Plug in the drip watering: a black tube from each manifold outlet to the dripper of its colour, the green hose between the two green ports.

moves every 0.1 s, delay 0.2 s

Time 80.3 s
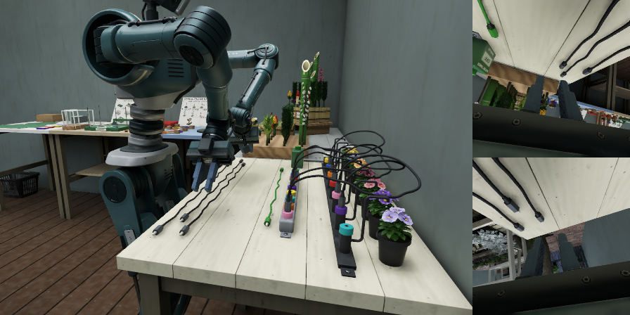C513 R479562415482569430595494471023e487481392 L511562535517565574402506517023e530473539

R496522492498499502500 L499527516e498533521
R499512494 L501515506e498518512
R500504499501500500500
hold
R500500500
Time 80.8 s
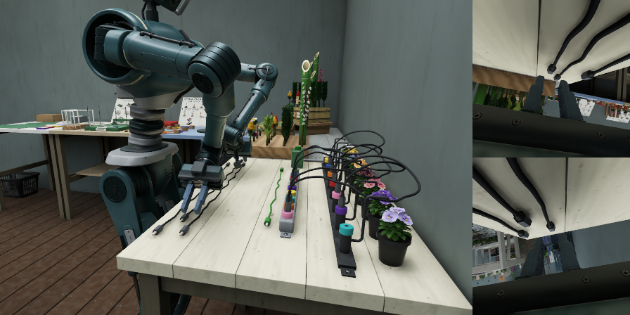C513 R474574412481558421597501477023e490493399 L506574550518558579402500522023e530489548

R500501498 L501502501
R499504494 L501505506500501500500
R498508490 L502509510
R497510487 L503511513500501500500e498511515
R496510487 L504511513500501500500e497514521
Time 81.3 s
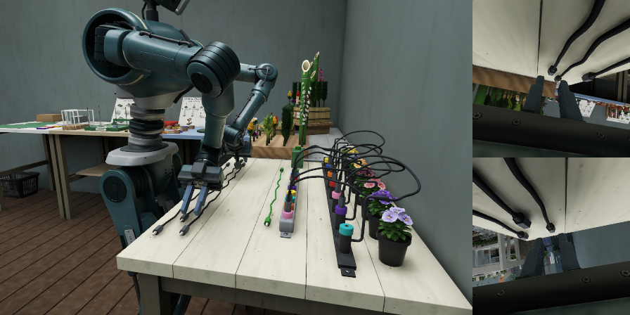C513 R473575411481559421597500477023e490493398 L507575551518559579403500522023e530489548

R496509488 L503509513e497511519
R497508490 L503508511e498506515
R498507491e494504494 L502507509e497507513
R499505493e493505493 L502505507e498505511
hold
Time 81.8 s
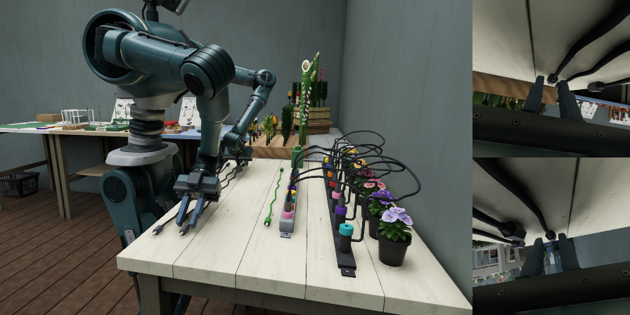C513 R472580405481559421597500477023e487494395 L508580558519559579403500524023e528495557

hold
hold
R500500500500500500477 L500501500500500500477
hold
hold
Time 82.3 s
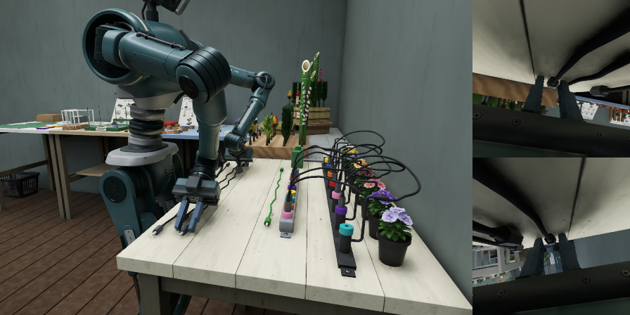C513 R472581403481559421597500477023e486495393 L509582559519559579403500524023e528496559

hold
hold
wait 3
R504485502 L504485497499500500500
R508469503502501499500 L509468494497498499500
R512455504506503496500 L513454490493494496500
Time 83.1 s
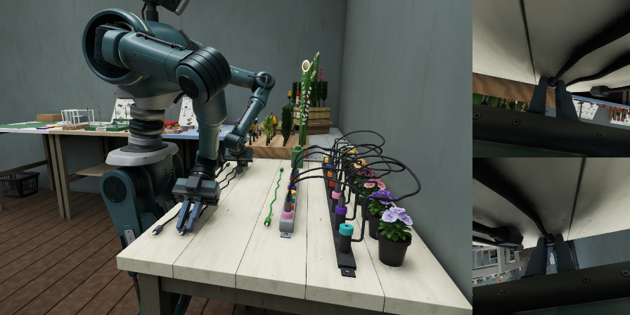C513 R471581403481559421597500477014e486495393 L509582559520558579403500524014e528496559

R513448505510505493500 L515447489489491493500
R514445506513506491500 L517443488486488491500
R515445506515507490500e464451469 L518443488484486490500
R517448507517507489500e458457472 L520446488482484489500
R519453509518507488500e455467475 L523450488481483488500
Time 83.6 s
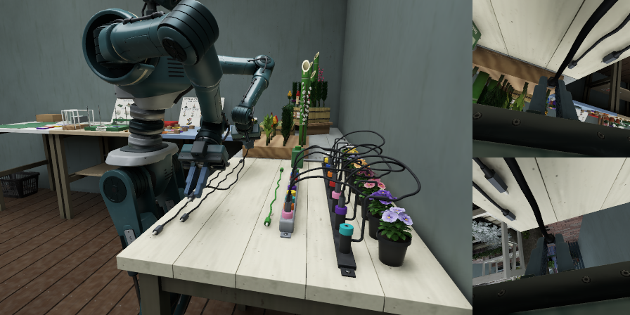C513 R477558405483571431596495471014e479476382 L515558554516569571401512511014e528476572

R522459512518508488500e460478481 L527454487480483488500
R525465515518508488500e467486486 L530459486480483488500
R529471517518508488500 L534466486480483488500
R531478519518508488500 L537472485480483487500
R533484522518508488500 L541476485480483487500e488495514
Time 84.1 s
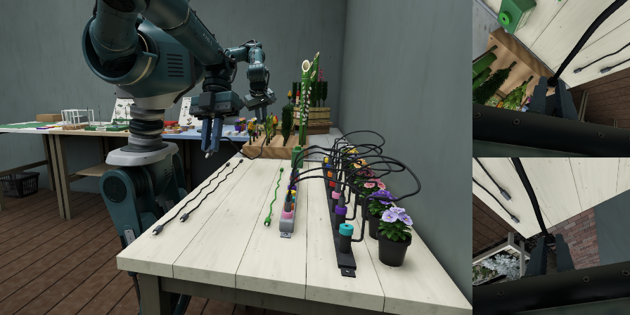C513 R488534411493591460589487456014e458460370 L529532547515587547408530473014e517459592

R534489524518508487500 L544481485480484488500e491497511
R536493525519508487500 L546484485479484488500e494501508
R537495526519507487500 L547486485479483487500e497504505
R538496527518507487500 L549488484480483487500e500504502
R540496528518507488500 L551492484480483487500e504506497
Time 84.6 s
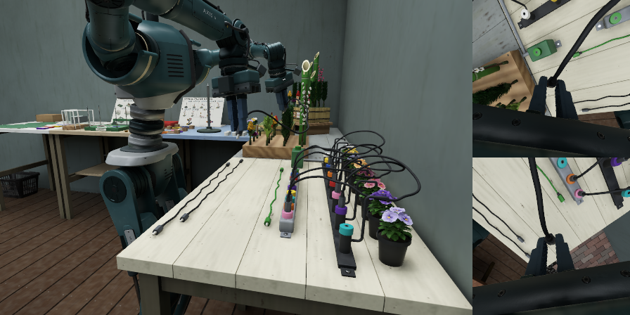C513 R505525423511599492578486439014e453460369 L551520540525595519430531436014e511458599

R542500529518508488500 L553497482480484487500e507508494
R544506530519508487500 L555505482480484487500e510511491
R539522525517507488500 L548523484481485489500e511518491
R532538519515506490500 L537542487483486490500e509524494
R521550511511505492500 L523556492487490492500e507528496
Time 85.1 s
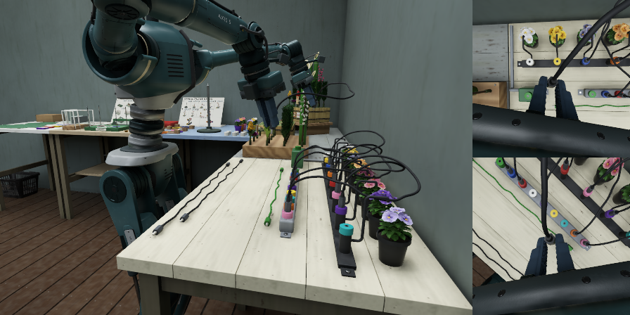C513 R527525438534592522566494425014e459464370 L578517531545589496461515409014e514461596

R512554503507503494500 L511560496492494494500e507528494
R507554500504501497500 L504560498496497497500
R505551499 L501557498
R503542499e509519507 L500547499
R502531499e507513506 L500535500500500500500
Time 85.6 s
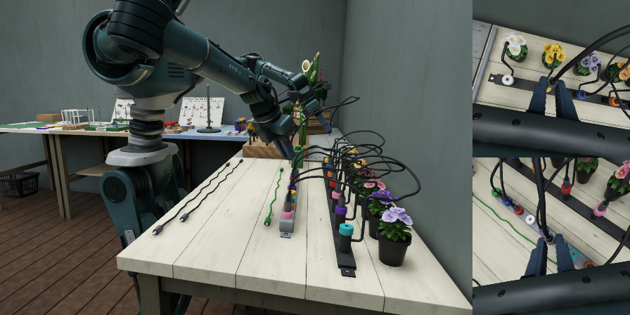C513 R538549444547581535560500420014e464479372 L590543528557581487477500403014e518475593

R500517499 L499519499
hold
hold
hold
hold
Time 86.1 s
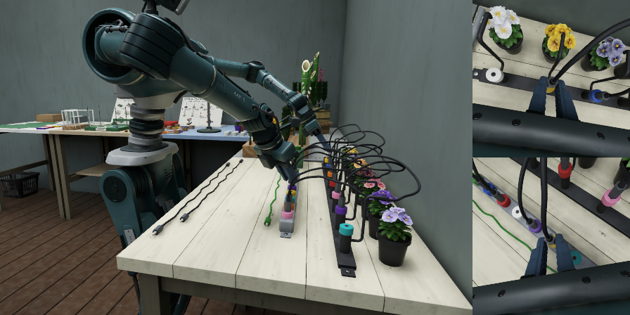C513 R539563443547581535560500420014e467486374 L590559527557581486477500403014e520482590

hold
R500500500
hold
hold
hold
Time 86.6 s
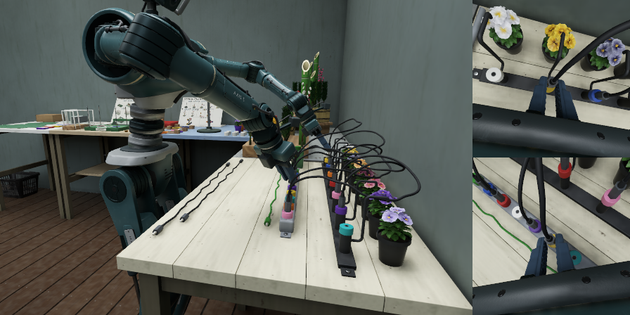C513 R539562443547581535560500420014e467486374 L590559527557581486477500403014e520482590

R501504501 L500503500
R502507501 L499507500
R502508501 L499509500
R500508501 L500509500
R499507500 L500508500499500501500
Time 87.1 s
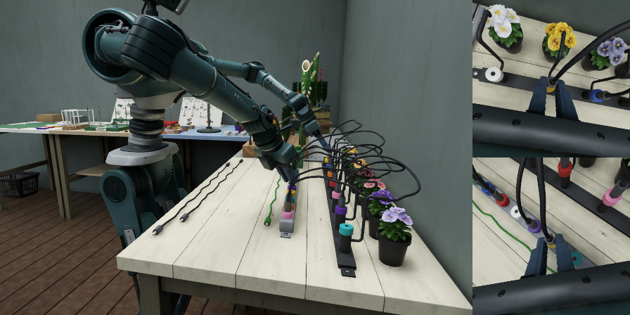C513 R540564443547581535560500420014e468486375 L590560527557581486477500403014e520483589

R499506499 L499506500
L499504501
hold
hold
R499505499 L499506501501499501500
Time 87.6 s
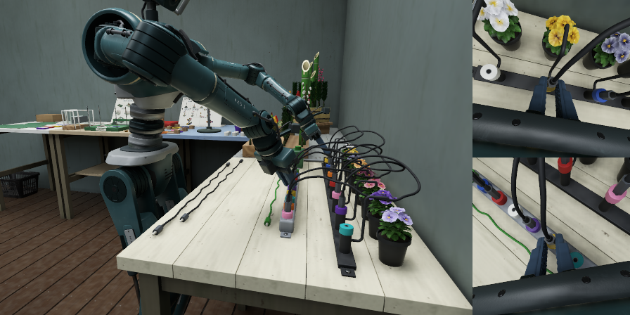C513 R540566444547581535560500420014e468488375 L590563527557581485477499403014e520484589

R499508499499500502500 L499509501501499502500
R499511498499501503500 L498512502501500503500
R498513498 L498516502502500503500
R497514497499500503500 L498518503502500503500
R497517497498500504500 L497520503502499504500
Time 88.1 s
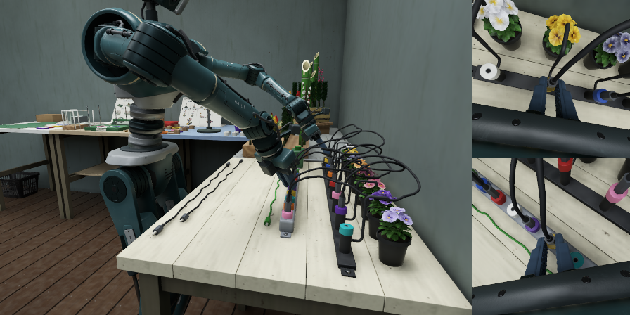C513 R540567444547581535560500420014e468489375 L590564527557581486477499403014e520485589

R497520496 L497523503502499505500
R497521496497501506500 L497525504502500506500
L497525504
R496517496
hold
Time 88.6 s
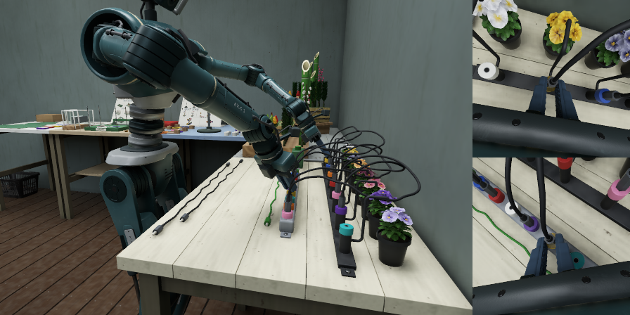C513 R540569444547581536560501420014e469490376 L590565527557581486477500403014e521486587

L496521504502499505500
hold
hold
R497514496498500504500 L497518503502500504500
R498512497498500503500 L498514502e501499498
R499508498499500502500 L498509501501500503500e501497499
